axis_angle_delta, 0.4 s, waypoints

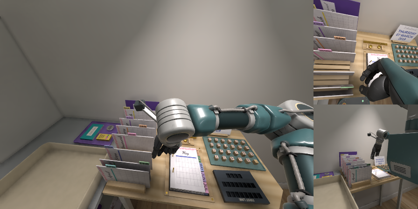R 364 -1 225, -17 39 -91, 79 -49 -36, 8, tips 15 35 124, 24 58 125, 6 58 125, -10 40 66, -21 39 60. Base. Camera 142 -3 582, 84 0 -55, 0 -100 0

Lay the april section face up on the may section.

position: -2.2 10.6 -0.4; rotation: -0.54 -0.49 0.69 28.0; gripper: 0.8; thumb: 0.0 0.0 0.0; index: 0.0 0.1 0.0; middle: 0.0 0.0 0.0; ring: -0.1 0.0 0.0; little: 0.1 0.0 0.0
base: 0.0 0.1 0.0
